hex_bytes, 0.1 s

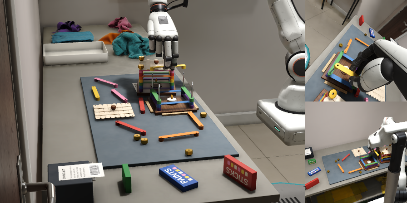R 58 551 1840, 0 100 2, 18 2 -98, 12, tips 21 49 177, 34 82 179, 9 83 178, -15 61 79, -31 60 72. Base. Camera 711, 0 36 93, 100 0 0

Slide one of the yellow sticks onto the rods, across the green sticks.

7FC804821800800800FFF800800800800800800800800800800800800800800800800800800
